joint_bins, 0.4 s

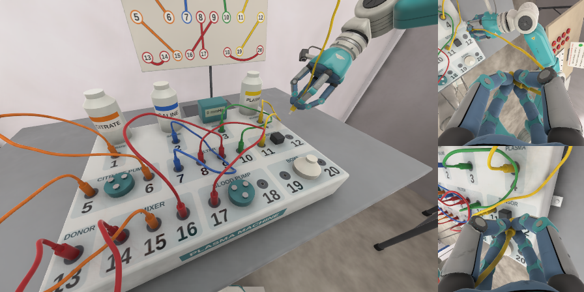R joints 68 50 -72 70 -59 72 -44, 514 -199 916, -19 55 -82, -43 -79 -43, 6, tips 0 -10 120, 10 0 121, 0 10 120, -9 0 120. L joints 114 21 -73 55 -52 69 14, 490 -132 1248, 0 -62 -79, 71 -56 44, 5, tips 0 14 122, 6 0 122, 0 -4 122, -14 0 122. Torso joints 477. Base. Head 0 41. Camera 161 0 1078, 75 0 -66, 0 -100 0

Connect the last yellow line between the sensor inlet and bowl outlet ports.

130 130 124 136 122 124 136 0 128 128 128 128 128 128 128 128 128 128 128 128 125 137 126 148 126 120 136 0 128 128 128 128 128 128 128 128 128 128 128 128 128 128 128 128 128 128
